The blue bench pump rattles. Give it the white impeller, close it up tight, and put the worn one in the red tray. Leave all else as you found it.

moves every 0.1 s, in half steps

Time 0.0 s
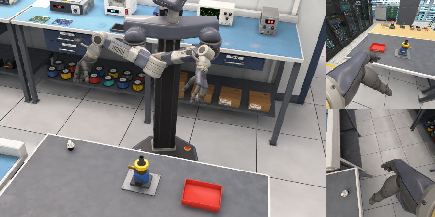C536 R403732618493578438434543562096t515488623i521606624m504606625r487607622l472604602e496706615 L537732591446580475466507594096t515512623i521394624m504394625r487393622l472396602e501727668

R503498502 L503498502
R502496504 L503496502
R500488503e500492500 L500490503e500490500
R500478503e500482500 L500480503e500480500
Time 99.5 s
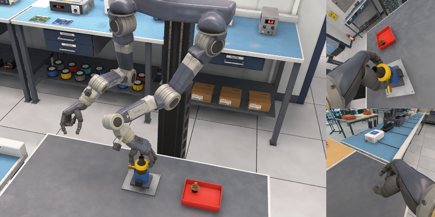C536 R408744533502582443400500497021t515521624i516572625m506543574r490540566l479539560e459732632 L486761504500600500400500497055t515489624i523418625m507418625r490460566l478461560e512714562

L501498506500452500500t501500500i500505500m500505500
L502498504500474500500t500501500i500505500m500505500e479476492
L503498502500490500500i500501500m499500500
Lt500492500i500502500m500502500l501500499
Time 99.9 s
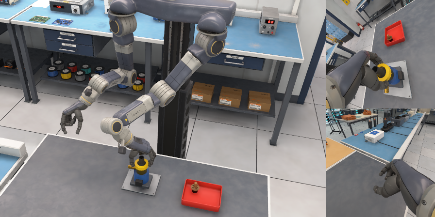C536 R408744533502582443400500497021t515521624i516572625m506543574r490540566l479539560e459732632 L486761504500600500402500480054t515489624i524421626m507420625r490460566l478461560e506709560

Lt501485499i500504500m500505499r500500497l501500497
Lt501481498i499508499m500508498
L502498501500510500500t501480497i499510498m499510497r500500497
L503498502500526500500t501480497i499511498m499511497r500500497l500500498
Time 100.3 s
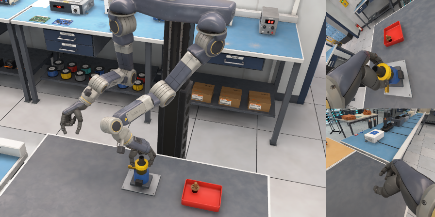C536 R408744533502582443400500497021t515521624i516572625m506543574r490540566l479539560e459732632 L486761504500600500401500485050t515486624i524421625m506421625r490460562l479461557e506709561

L503498502500546500500t501478496i499513498m500513497l500500498
L503498502500568500500r500500497l500499498
L502498501500584500500r500500497l501499498
L502498501500594500500i499512498l500499498
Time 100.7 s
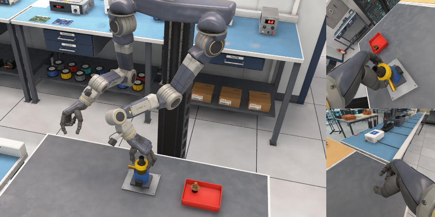C536 R408744533502582443400500497021t515521624i516572625m506543574r490540566l479539560e459732632 L486761504500600500407500538049t516486624i524422625m506421625r491460559l479460554e514718568

L502500501500600500500m500512497r499499498l500499498
L502500501500600500500
L503498502500600500500
L503498502500600500500t500478496r500499499l500499498
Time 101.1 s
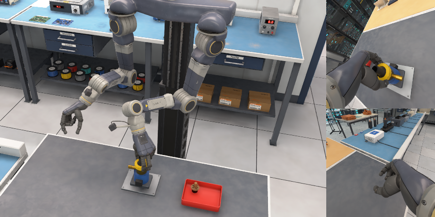C536 R408744533502582443400500497021t515521624i516572625m506543574r490540566l479539560e459732632 L486761504500600501459499591049t516486624i524422625m506421625r490459558l478459552e532728576

L503500502500600500500
L503500502499600502500
L503500502499600502500r500499499
L503500502500598500500
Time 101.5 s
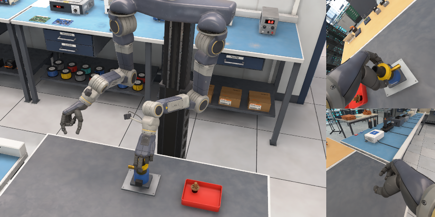C536 R408744533502582443400500497021t515521624i516572625m506543574r490540566l479539560e459732632 L486761504500600500532500595049t516486624i524422625m506421625r490458556l478458551e547732581

L503498502500596500500
L503498502500598500500e508498481
L503500502502600501500
L504500501502600501500
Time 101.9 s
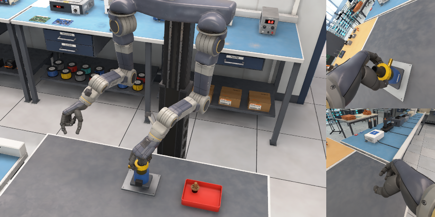C536 R408744533502582443400500497021t515521624i516572625m506543574r490540566l479539560e459732632 L486761504501600500583499556049t515486624i524422625m506421625r490458556l478458551e549732579

L504498501502600501500
L503498500502600501500
L503498500502602501500
L503498500502602501500
